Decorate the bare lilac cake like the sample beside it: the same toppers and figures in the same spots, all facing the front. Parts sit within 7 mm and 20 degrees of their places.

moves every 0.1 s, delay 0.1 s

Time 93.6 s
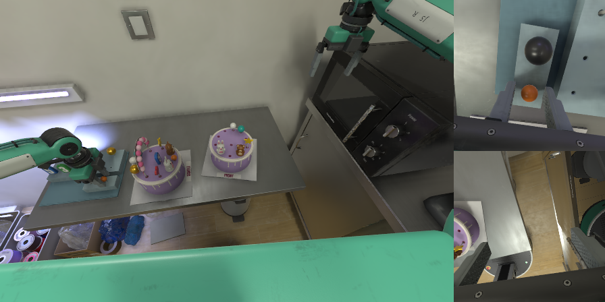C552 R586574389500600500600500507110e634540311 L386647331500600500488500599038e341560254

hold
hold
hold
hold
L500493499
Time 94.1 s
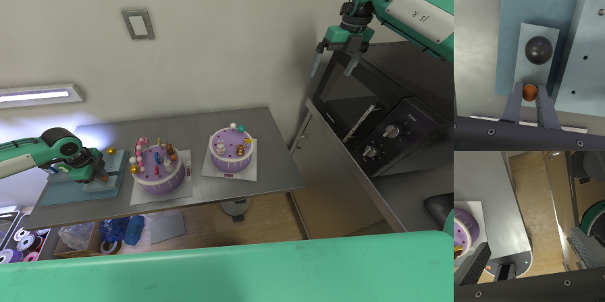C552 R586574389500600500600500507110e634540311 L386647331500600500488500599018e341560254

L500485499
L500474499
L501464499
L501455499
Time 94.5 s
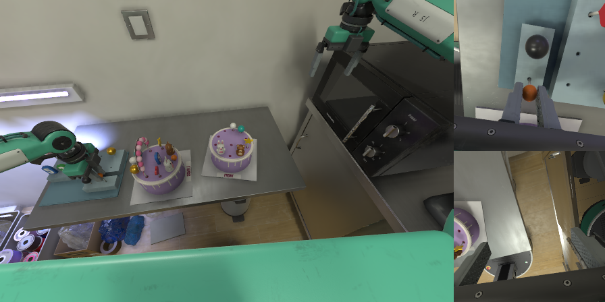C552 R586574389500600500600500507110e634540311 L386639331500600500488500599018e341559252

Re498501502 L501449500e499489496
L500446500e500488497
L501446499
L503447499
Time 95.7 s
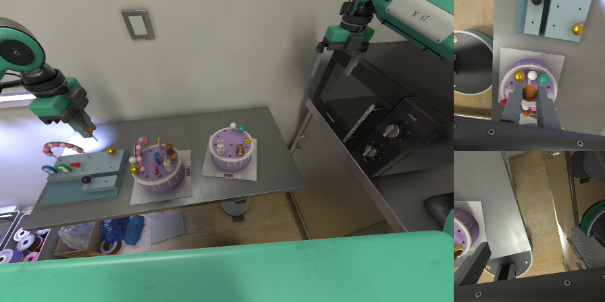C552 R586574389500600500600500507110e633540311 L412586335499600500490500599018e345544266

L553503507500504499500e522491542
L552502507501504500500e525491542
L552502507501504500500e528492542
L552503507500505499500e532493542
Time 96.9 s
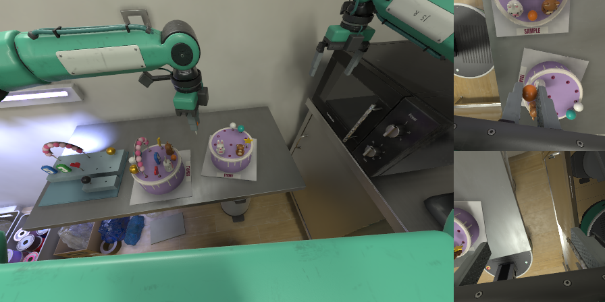C552 R586574389500600500600500507110e633540311 L482591345499600500509500600018e390535317

L547517507501502499500
L540527505
L532536504
L519544503e522524510
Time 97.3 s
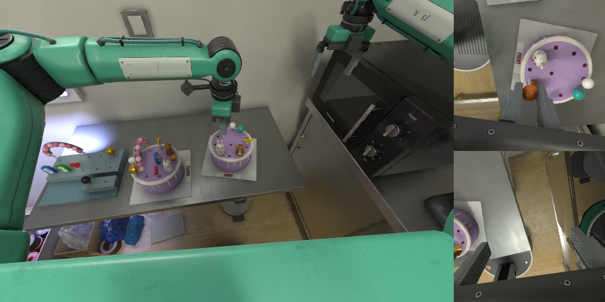C552 R586574389500600500600500507110e633540311 L502601348500600500511500599018e409538326

L509546501e512523506
L502537499
L499524499
L499511499
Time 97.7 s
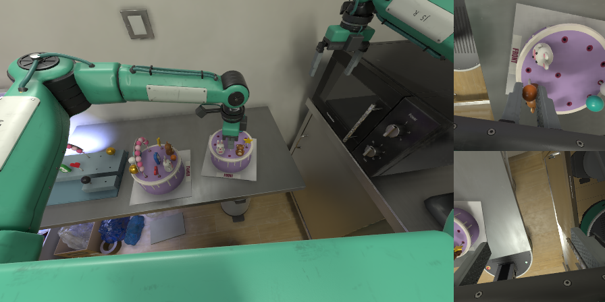C552 R586574389500600500600500507110e633540311 L506619348500600500511500599018e415548329

hold
hold
hold
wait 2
L498499498
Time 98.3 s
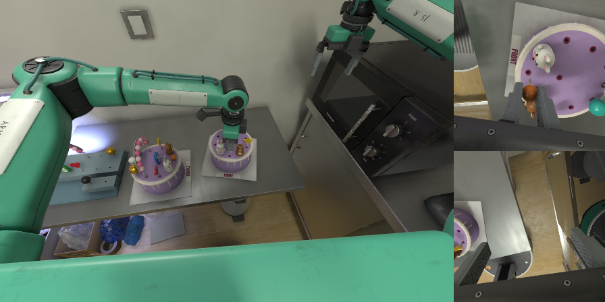C552 R586574389500600500600500507110e633540311 L506620349500600500511500599018e416550330

hold
L498499499
hold
hold
hold
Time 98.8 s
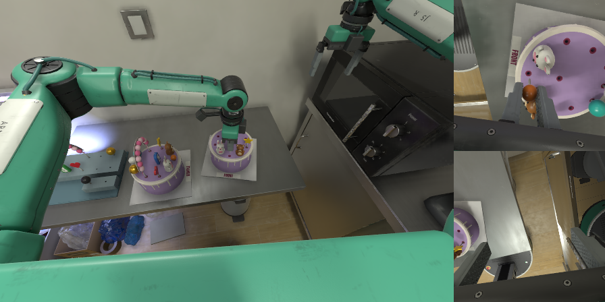C552 R586574389500600500600500507110e633540311 L506620349500600500511500599018e415550329

L498506498
L498512497
L498512498
L498510499
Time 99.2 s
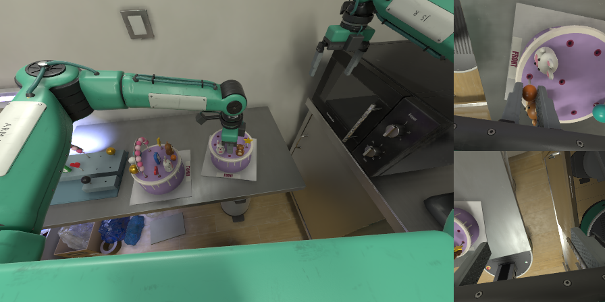C552 R586574389500600500600500507110e633540311 L506624348500600500511500599018e415552330

L499512499500500501500
L499514498
L499513498
L499511499
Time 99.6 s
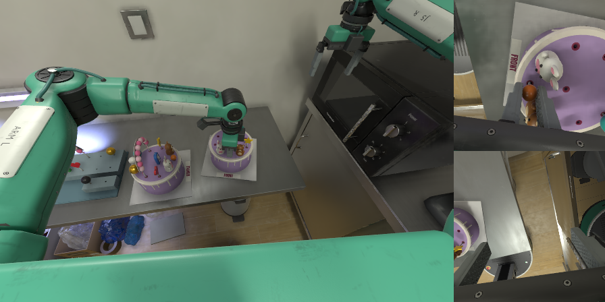C552 R586574389500600500600500507110e633540311 L506630348499600500511500599018e416556330

L499506499
hold
hold
L499499499500500500515
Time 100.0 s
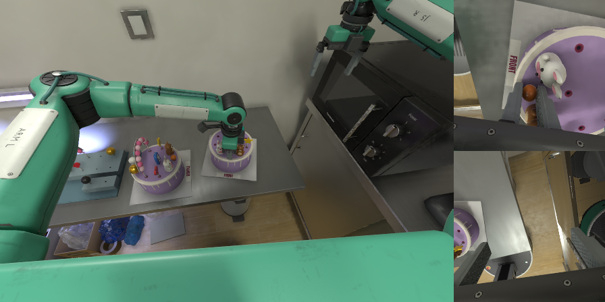C552 R586574389500600500600500507110e633540311 L506632348499600500511500599018e416557330

hold
hold
hold
L499497499
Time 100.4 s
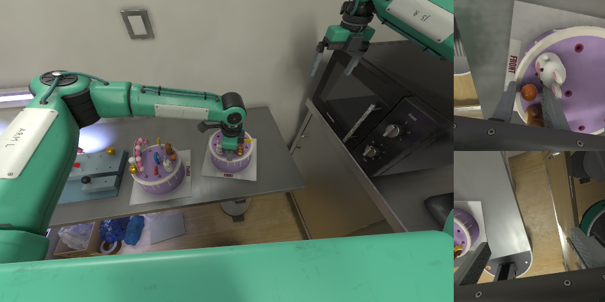C552 R586574389500600500600500507110e633540311 L506632348499600500511500599033e416557330

L499488499
Re498500502 L499477499500500499500e498486499
L498462498
L495450498
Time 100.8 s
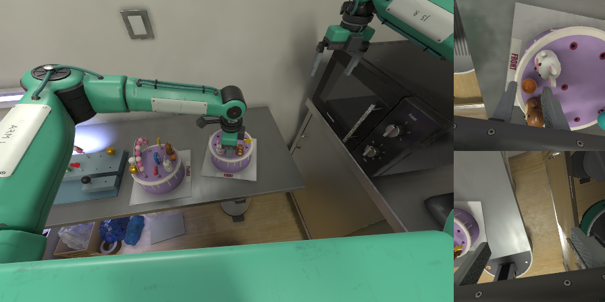C552 R586574389500600500600500507110e633540311 L505625348500600500511500599033e415554330

L484448498
L472454498e475476490
L460465497e464480485
L451476496
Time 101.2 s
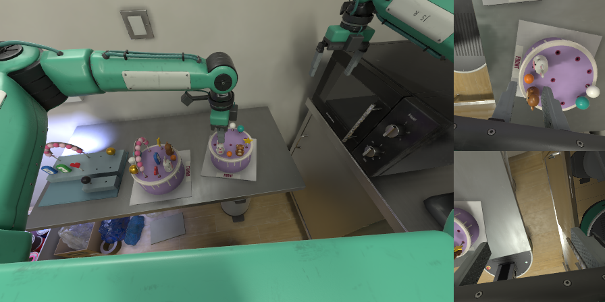C552 R586574389500600500600500507110e633540311 L496604348500600500511500599033e407542327

L446486496500499500500
L445493496500498500500
L444498496500498500500e456502473
L444499496500498500500e459502471
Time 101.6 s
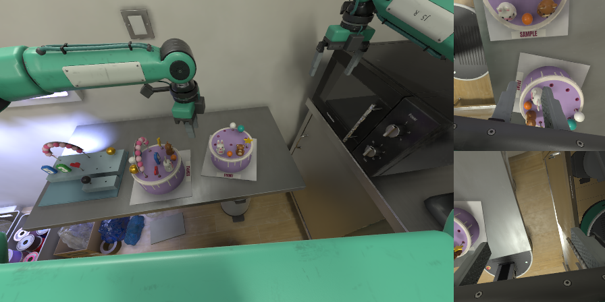C552 R586573389500600500600500507110e633540311 L473599347501600500510500600033e387540317

L444499496499498501500e460504469
L444499496499497501500e462505467
L444499496500497500500e465505465
L444499496500497500500
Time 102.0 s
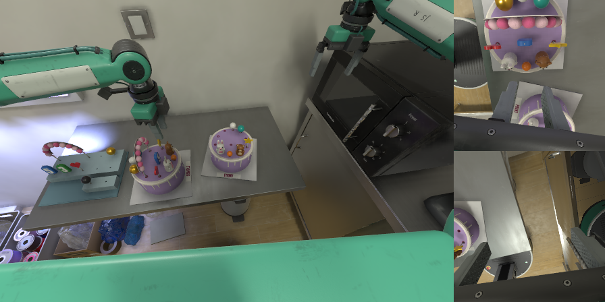C552 R586574389500600500600500507110e633540311 L448599346500600500506500600033e368541302

L444499496500497500500
L445499496500496501492
L445499496500496501500
L445499496500496500500e479505463
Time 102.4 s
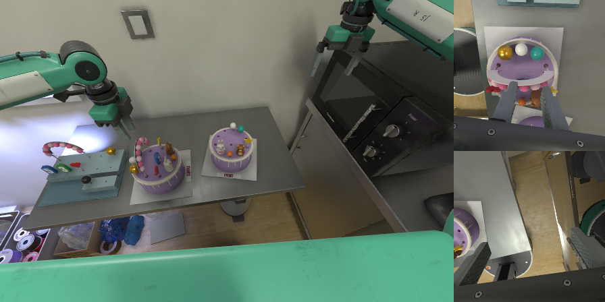C552 R586574389500600500600500507110e634540311 L424599345500600500500500600025e354544285

L444499496500497500500e482504464
L445498496500497501500e486506469
L445499496500496501500e488505470
L445499496500496500500
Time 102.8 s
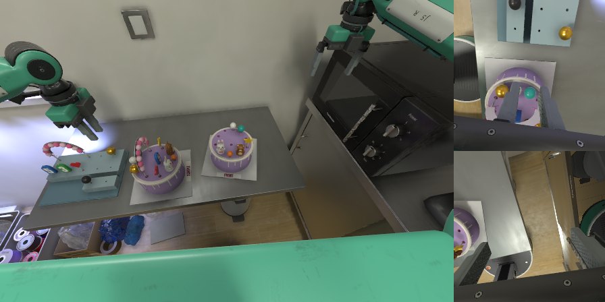C552 R586573389500600500600500507110e634540311 L399598344500600500495500600025e346547268

L445499496500497500500
L445499496500498501500
L445499496500498501500
L446499496500497501500
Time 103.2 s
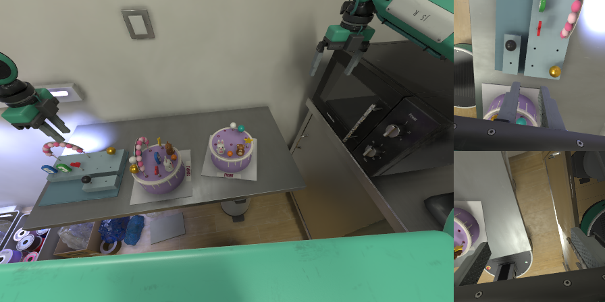C552 R586573389500600500600500507110e634540311 L374598342500600500491500600025e342550255

L446500496
L446502496500499500500
L447509496e499501492
L451518496500499501500e500499496
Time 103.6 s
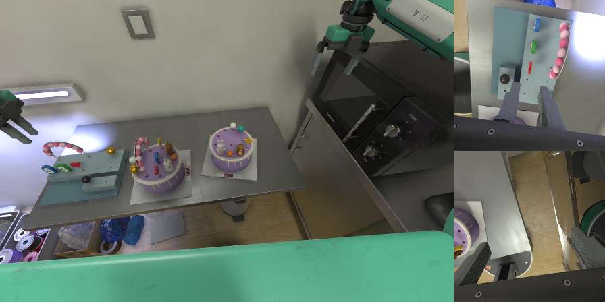C552 R586573389500600500600500507110e634540311 L349599341501600500488500599025e340552248

L459530497
L470541498
L483549498
L494550499
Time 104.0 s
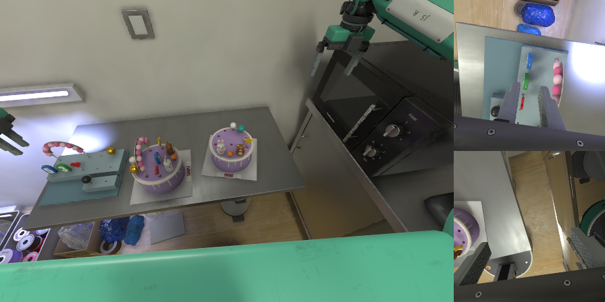C552 R586573389500600500600500507110e634540311 L333615341501600499487501599025e340553247

L499540499
L501526499
L502512499
hold
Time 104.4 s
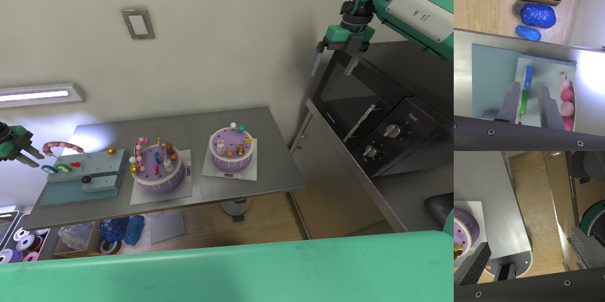C552 R586573389500600500600500507110e634540311 L332631341500600500487501599025e341556249

hold
L501498499
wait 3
L502498499
hold
L502499500
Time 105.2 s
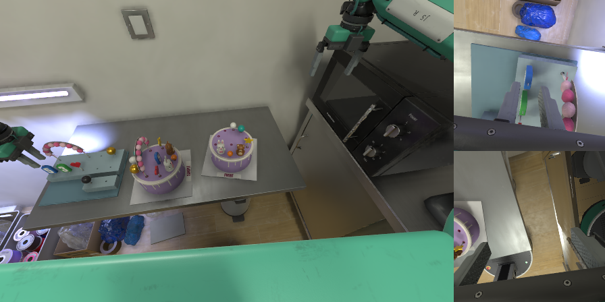C552 R586573389500600500600500507110e634540311 L332631341500600500487500599025e340556249

hold
L501499499
L501501498
L501505498
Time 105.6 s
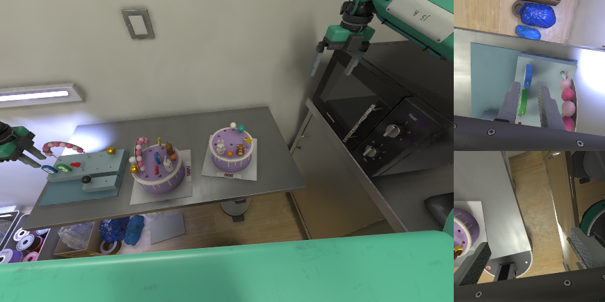C552 R586573389500600500600500507110e634540311 L332631341500600500487500599025e340556249

L501510498
L501515498
L501517498
L501513498501499501500
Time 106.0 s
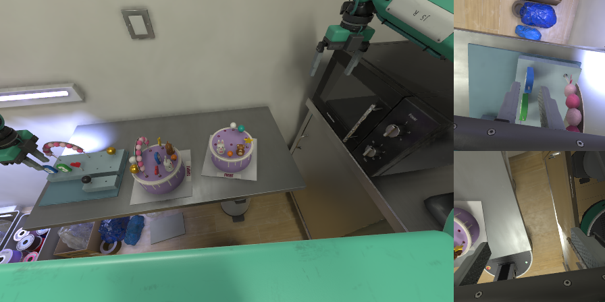C552 R586573389500600500600500507110e634540311 L332636340500600500487500599025e341557250

L501507498
L500502499500500500500
hold
hold
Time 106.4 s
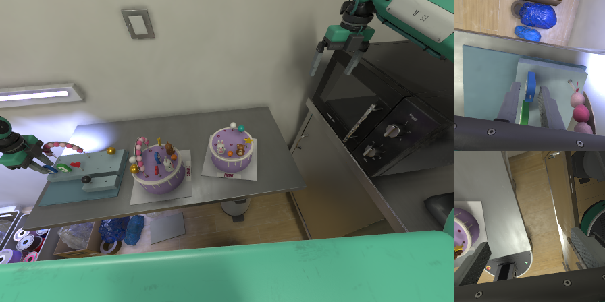C552 R586573389500600500600500507110e634540311 L332641340500600500487500599025e341558250

L501498499500500500483
hold
hold
L501499499
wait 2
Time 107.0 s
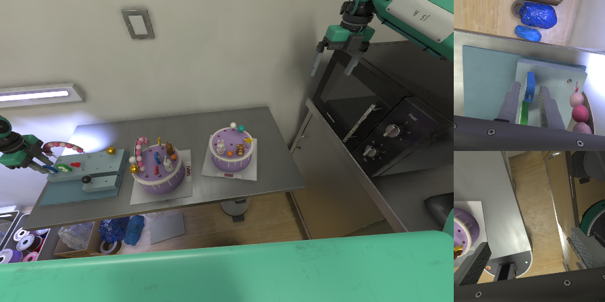C552 R586573389500600500600500507110e634540311 L332641340500600500487500599025e341558250

hold
hold
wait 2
L501493499
L501484499
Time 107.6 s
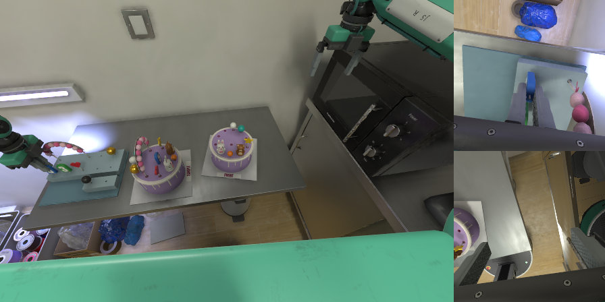C552 R586573389500600500600500507110e634540311 L332640340500600500487500599009e341558250

L501470499
L501458499
L501450499e499491496
Re498498502 L501446499e500489497
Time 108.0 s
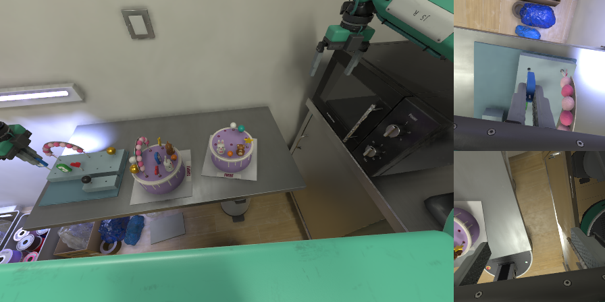C552 R586573389500600500600500507110e634540311 L332626340500600500487500599009e340557248

L501445499
L502445500
L507446501
L515448501500500500500
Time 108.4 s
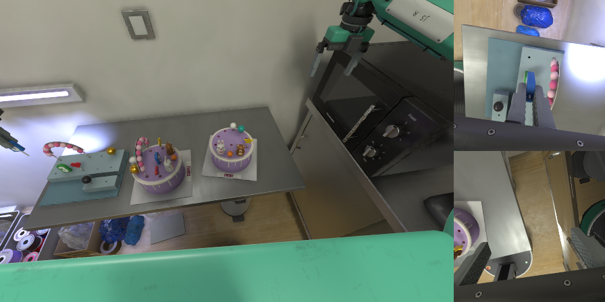C552 R586574389500600500600500507110e634540311 L333602340500600500487500599009e340553246

L528455502
L539464504
L547475506e503491513
L552485507500501499500e504490517
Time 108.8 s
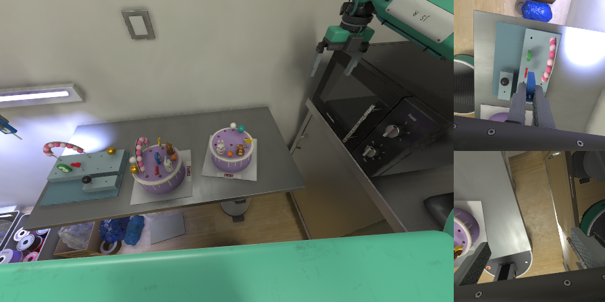C552 R586574389500600500600500507110e634540311 L346584342499600500487499599009e341550249

L554492507e504493517
L555497506500502500500e505493519
L555499506500502500500
L556499506500502499500
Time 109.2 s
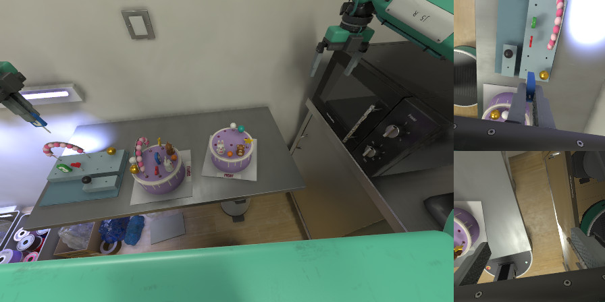C552 R586574389500600500600500507110e634540311 L370581345499600500489499599009e342546256

L555499507500503499500
L555499507500503500500
L555499507500503500500e513490531
L555499506500503499500e515490532
